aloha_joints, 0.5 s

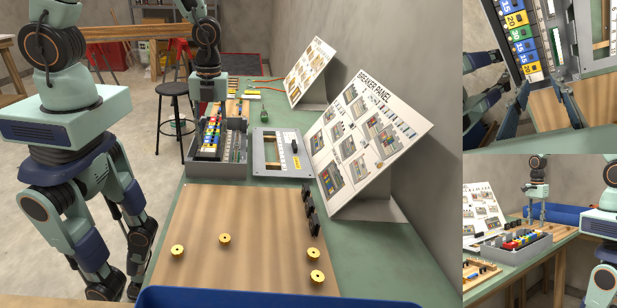R joints -12 22 1 130 -1 28 95, 384 81 112, 1 0 -100, 99 15 1, 48. Torso joints 452. Base. Camera 580 -583 486, -17 83 -53, 98 21 1
[-0.210, 0.377, 0.016, 2.267, -0.013, 0.490, 1.661, 0.35, 0.452, 0.000, 0.000, 0.000]

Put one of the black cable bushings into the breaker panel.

[-0.098, 0.576, 0.012, 1.872, -0.009, 0.688, 1.540, 0.20, 0.451, 0.000, 0.000, 0.000]
